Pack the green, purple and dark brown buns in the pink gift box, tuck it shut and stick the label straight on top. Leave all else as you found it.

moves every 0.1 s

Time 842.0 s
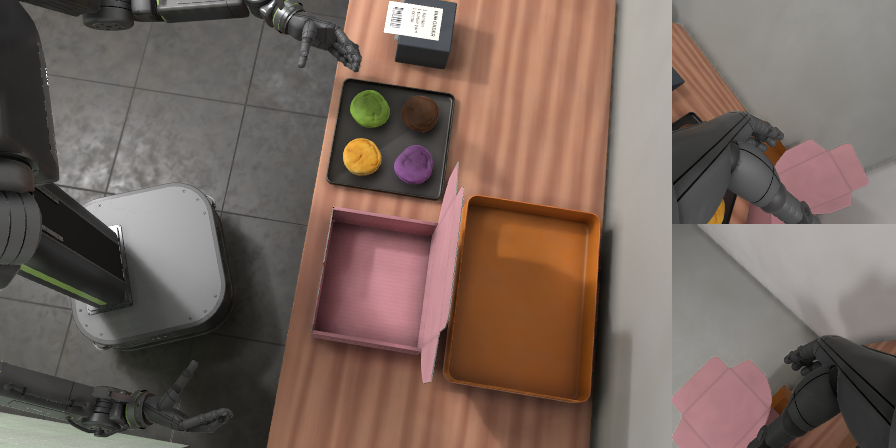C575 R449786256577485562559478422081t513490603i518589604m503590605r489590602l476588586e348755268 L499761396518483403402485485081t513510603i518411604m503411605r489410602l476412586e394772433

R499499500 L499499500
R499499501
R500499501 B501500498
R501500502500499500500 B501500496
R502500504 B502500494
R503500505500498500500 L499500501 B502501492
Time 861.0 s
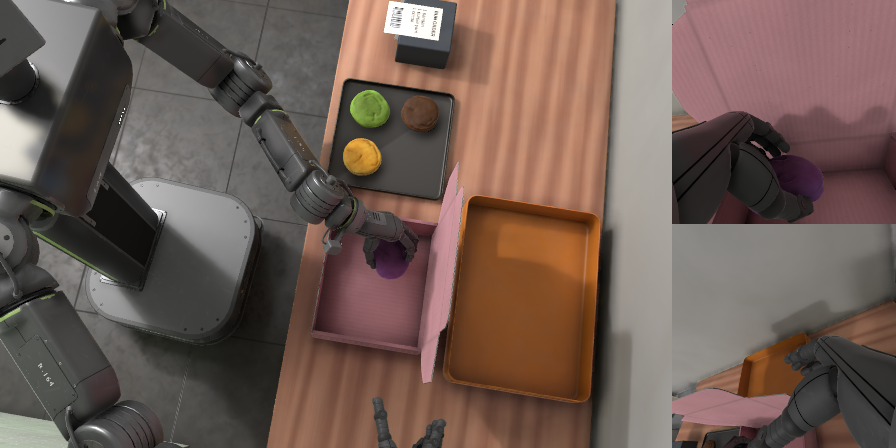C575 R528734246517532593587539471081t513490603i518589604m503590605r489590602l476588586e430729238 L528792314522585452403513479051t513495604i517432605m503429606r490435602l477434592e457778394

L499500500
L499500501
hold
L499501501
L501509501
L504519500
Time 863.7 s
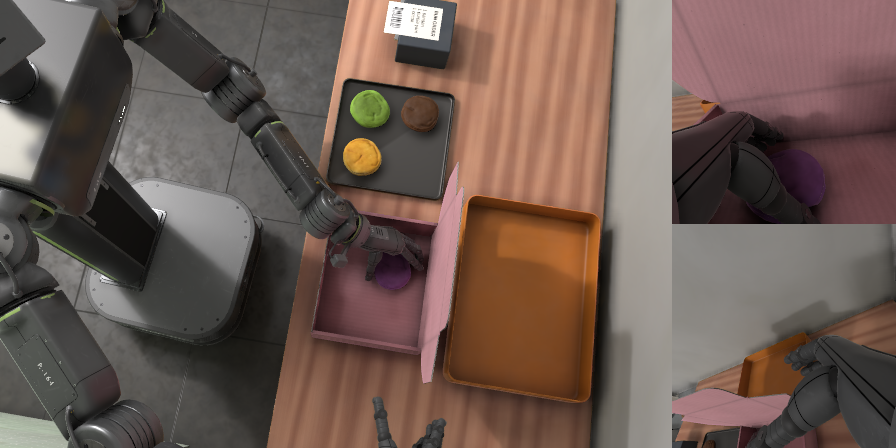C575 R528734247517532593587539471081t513490603i518589604m503590605r489590602l476588586e430729238 L531815313522585452403513479081t513512603i517410604m503409605r489409602l476412586e454780392

L497485501
L496472502
L494459502
L493451506
L492447513e509496511
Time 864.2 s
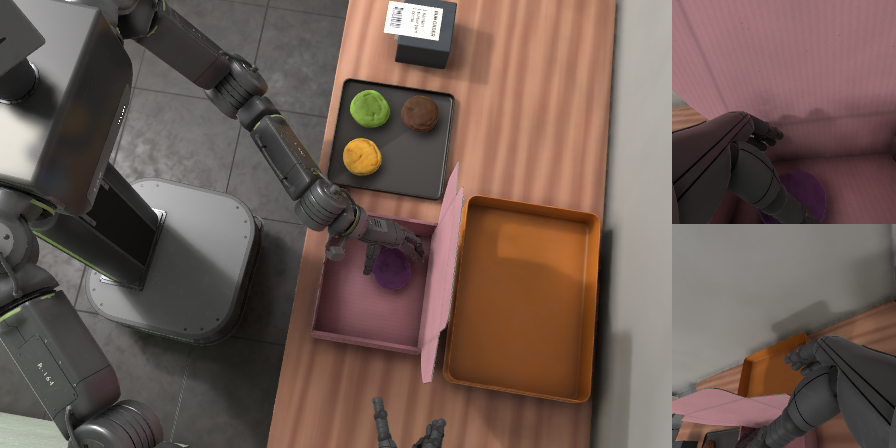C575 R528734247517532593587539471081t513490603i518589604m503590605r489590602l476588586e430729238 L529803314522585452403513479081t513511603i517410604m503409605r489409602l477412586e455779394

L492456527e507498523
L492472545e501502539
L492489560e493505552
L492500568e487505559
L492506571e483502563
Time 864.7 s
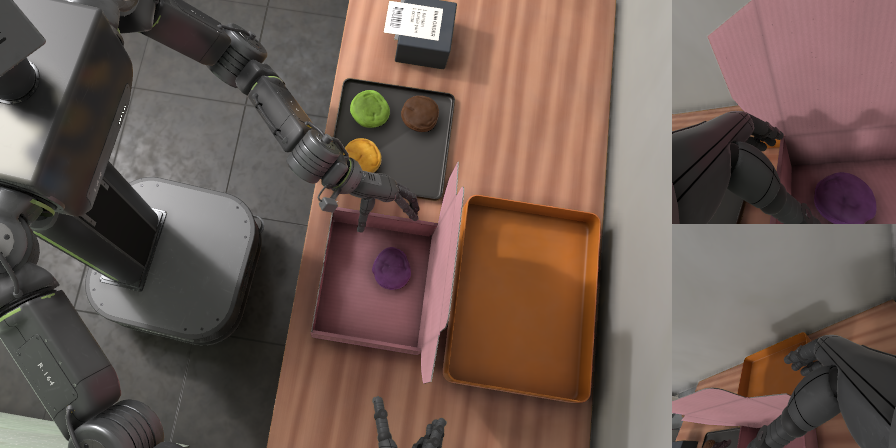C575 R528734247517532593587539471081t513490603i518589604m503590605r489590602l476588586e430729238 L526792335522585451403513479081t513511603i517410604m503409605r489409602l477412586e454780410

L492508572500501500500
L492508572
L492508572
L492508571501501500500
L492508571e477476561
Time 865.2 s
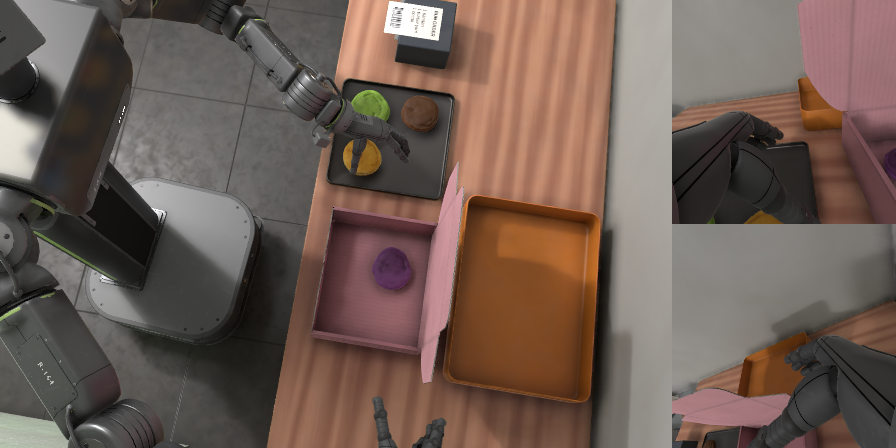C575 R528734247517532593587539471081t513490603i518589604m503590605r489590602l476588586e430729238 L523796365522585451403513480081t513511603i517410604m503409605r489409602l477412586e444778437

L492508571e477469560
L493507570
L493507567
L493506561500501500500
L494505550
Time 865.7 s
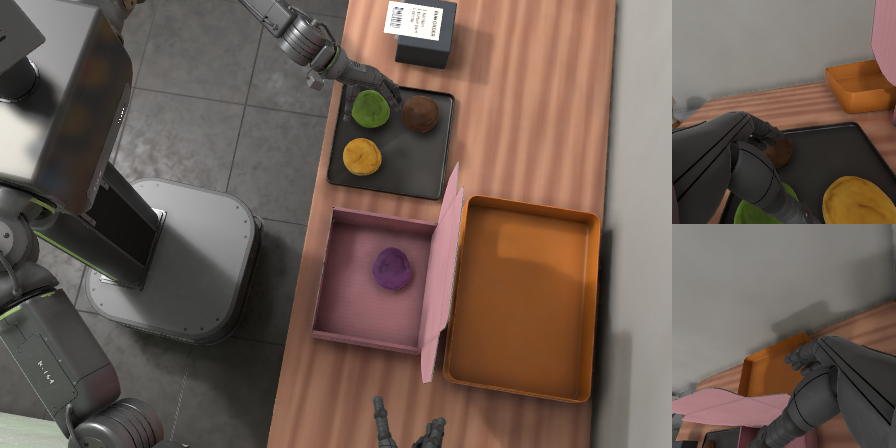C575 R528734247517532593587539471081t513490603i518589604m503590605r489590602l476588586e430729238 L520799390521585451403513481081t513511603i517410604m503409605r489409601l477412586e433763460

L496504537
L497503525
L498502518
L498501512
hold
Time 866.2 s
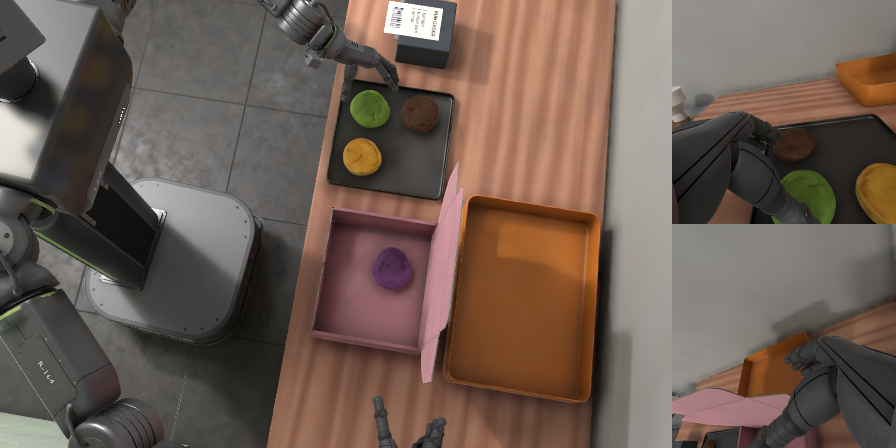C575 R528734247517532593587539471081t513490603i518589604m503590605r489590602l476588586e430729238 L519801402521585451403513481081t513511603i517410604m503409605r489409601l477412586e430755467

hold
hold
hold
L500506498t500503498i500496498m500497498r500497498l500497498
L500513496
L501521493l500497498
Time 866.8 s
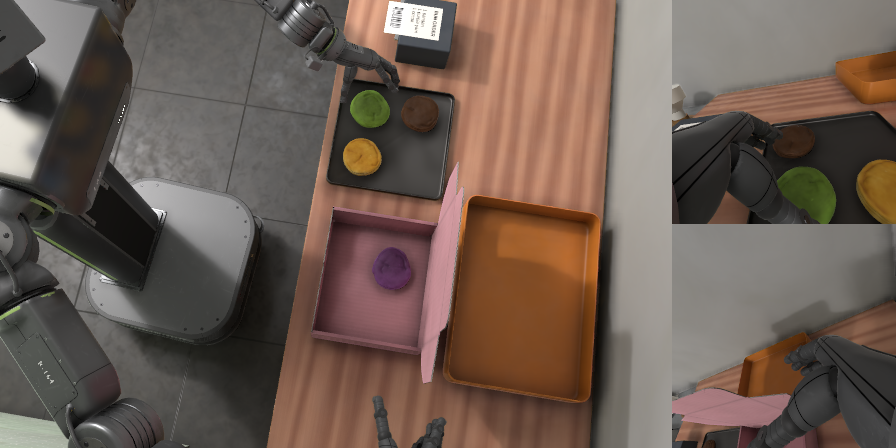C575 R528734247517532593587539471081t513490603i518589604m503590605r489590602l476588586e430729238 L519803402521585451403513481081t513513602i517410604m503407603r489407600l477410584e429757467

L502526492l500497498
L502526492t501501500
L501524494l500499499
L500520496t500501500
L500516498t499500500
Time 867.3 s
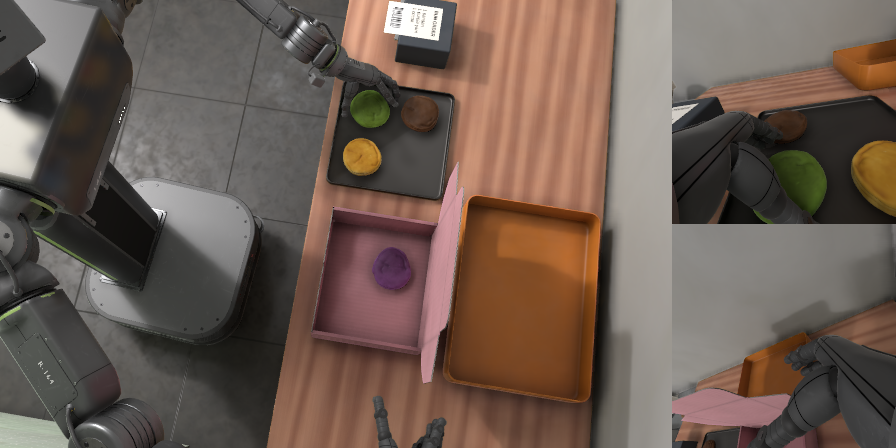C575 R528734247517532593587539471081t513490603i518589604m503590605r489590602l476588586e430729238 L520814399521585451403513481081t513515601i517410604m503406603r489406600l477408583e429764461

L499511499
hold
hold
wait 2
Lt500497501i500503501m500502501r500502501l500503502
Lt500491503i500509501m500508502r500507503l500507505
